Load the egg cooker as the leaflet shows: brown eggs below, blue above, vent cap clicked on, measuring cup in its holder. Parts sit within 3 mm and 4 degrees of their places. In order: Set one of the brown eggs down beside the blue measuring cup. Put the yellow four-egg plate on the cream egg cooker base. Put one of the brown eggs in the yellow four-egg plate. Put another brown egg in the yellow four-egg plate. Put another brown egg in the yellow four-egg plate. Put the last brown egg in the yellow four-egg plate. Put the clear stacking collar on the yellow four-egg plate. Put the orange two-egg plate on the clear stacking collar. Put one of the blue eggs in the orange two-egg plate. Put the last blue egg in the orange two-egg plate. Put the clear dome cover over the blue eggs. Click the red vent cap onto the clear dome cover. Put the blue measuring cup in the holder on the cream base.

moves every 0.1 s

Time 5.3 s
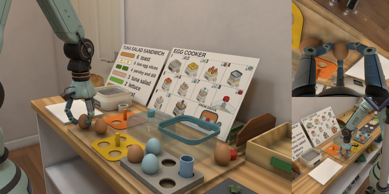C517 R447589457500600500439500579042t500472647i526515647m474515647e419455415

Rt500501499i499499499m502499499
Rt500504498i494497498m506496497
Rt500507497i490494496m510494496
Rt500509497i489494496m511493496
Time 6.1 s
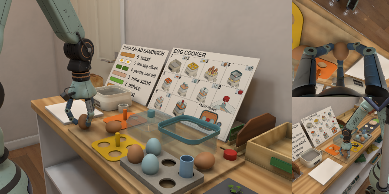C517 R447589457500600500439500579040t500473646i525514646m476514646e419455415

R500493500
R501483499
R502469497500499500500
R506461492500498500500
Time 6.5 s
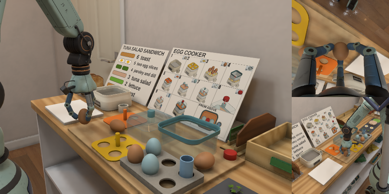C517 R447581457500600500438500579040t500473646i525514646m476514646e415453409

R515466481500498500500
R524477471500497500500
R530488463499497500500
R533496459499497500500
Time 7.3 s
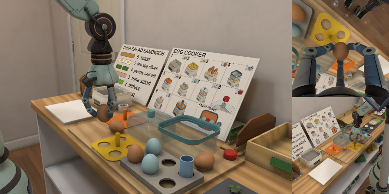C517 R471570427499600501432499573039t500473646i525514646m476514646e410451400

R534500457498496499500
R534500457499497499500
R534500457499497499500
R534500457499497499500
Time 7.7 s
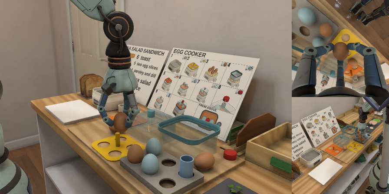C517 R486569408500600501428499569039t500473646i525514646m476514646e418453400

R534501457499497500500
R534501457498497500500
R534501457498497499500
R534502458499497499500
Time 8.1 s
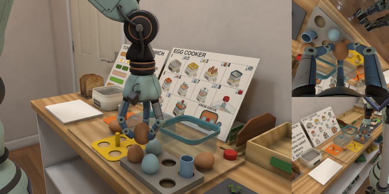C517 R500569390500600501425499566039t500473646i525514646m476514646e430456397

R533504458499497500500
R532507460499497499500
R524519470499497499500
R514529482499497499500
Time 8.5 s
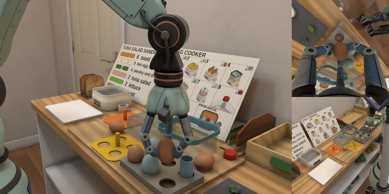C517 R513573374500600501422499562039t500473646i525514646m476514646e443462391

R507528491
R503520496500499500500
R500511499500499500500
hold
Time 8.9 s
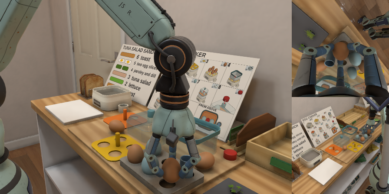C517 R515582371499600501420499560039t500473646i525514646m476514646e449466389

hold
hold
hold
R499502502500500501500
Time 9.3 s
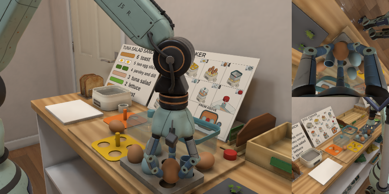C517 R515582371500600500420500560039t500473646i525514646m476514646e449466389

R498504503500500503500
R497506504501500504500
R497507504501500504500
R498507502
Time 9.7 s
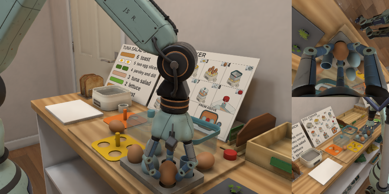C517 R514585373494600501420495560039t500473646i525514646m476514646e452467389

R499507501
R500507500
R500506500t500506498i492495497m508496497
R500503500t500502499i497498499m503499499
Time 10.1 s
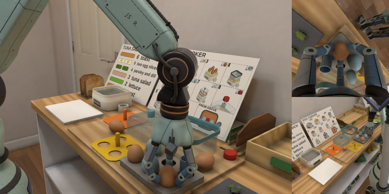C517 R514587373494600501420495560040t500473646i525514646m476514646e453468389

Rt500499500i501501500m499500500
Rt500497500i503502500m497501500
Rt500495500i504503500m496502500
Rt500492500i506504500m494504500
Rt500494500i504502500m495503500
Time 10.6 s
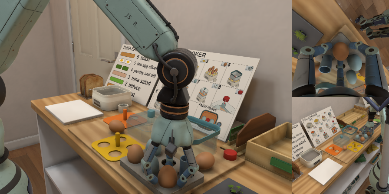C517 R514588373494600501420495560053t500466646i530518646m470517646e453469389

Rt500497500i502501500m497502500
hold
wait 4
R500493500
R500484501
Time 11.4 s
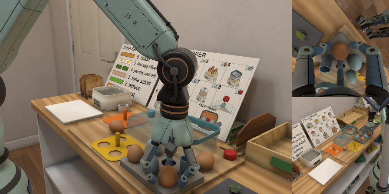C517 R514587373494600501420495560056t500464646i531518646m469518646e453468389

R496474506
R491470513t500505500i495497500m505497500
R483478526t500511500i490494500m510494500
R475491537500500499500t500511500i490494500m510494500
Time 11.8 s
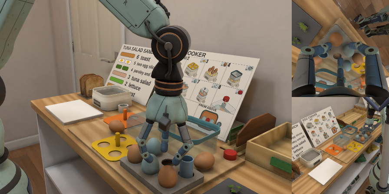C517 R509576379495600501420495560047t500469646i527516647m473516647e444462393

R471497543t500505500i496498500m504497500
R470499544500499499500t500504499i495497498m505497498
R470500543500499499500t500504500i496498500m504498500
R470501544t500502499i497498499m503498499
